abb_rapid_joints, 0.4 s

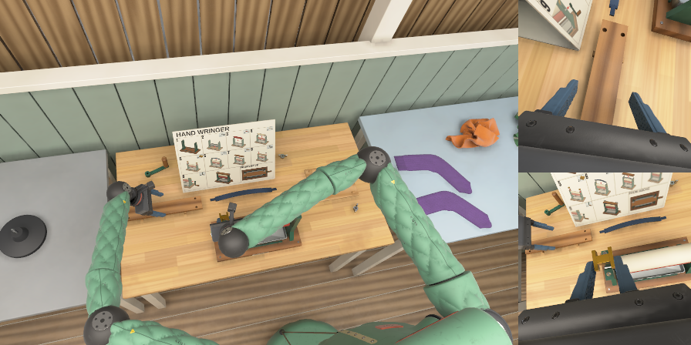R joints 94 -5 -95 104 -122 98 110, 618 328 290, 61 -4 -80, -4 -100 1, 30. L joints 77 62 -96 71 -52 71 -97, 824 547 66, -4 -60 -80, -100 6 0, 82. Torso joints 685. Base. Camera 221 437 1462, 42 -21 -89, -27 -96 10
T_ROB_R: MoveAbsJ [94.2,-5.2,-94.6,103.6,-122.3,98.1,110.2], vmax, fine, tool0;
T_ROB_R: g_MoveTo 30.3;
T_ROB_L: MoveAbsJ [76.7,61.8,-95.8,70.5,-52.0,71.3,-97.2], vmax, fine, tool0;
T_ROB_L: g_MoveTo 81.6;
Set_torso [684.8];
Set_base [0.0,0.0,0.0];

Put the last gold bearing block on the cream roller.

T_ROB_R: MoveAbsJ [92.4,-5.8,-96.8,103.4,-124.7,97.6,112.5], vmax, fine, tool0;
T_ROB_R: g_MoveTo 15.4;
T_ROB_L: MoveAbsJ [76.7,61.8,-95.8,70.6,-52.0,71.3,-97.1], vmax, fine, tool0;
Set_base [-0.1,0.2,0.0];
